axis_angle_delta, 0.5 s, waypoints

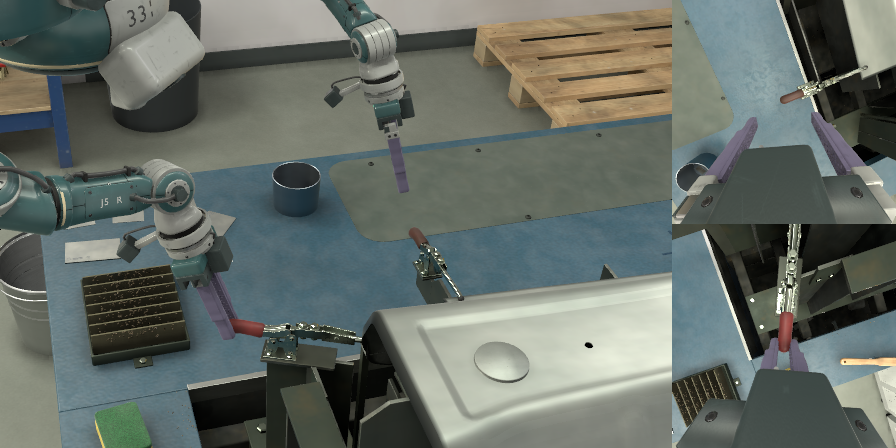R 355 -140 1002, 31 12 -94, 36 -93 0, 15. L 400 307 1008, 30 -1 -95, 47 -87 16, 80. Camera 904 -950 1909, -35 72 -60, 88 47 5

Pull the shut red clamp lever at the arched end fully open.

right position: 1.5 0.5 4.7; rotation: -0.40 0.92 0.01 6.5; gripper: 0.1
left position: 0.0 0.0 -0.1
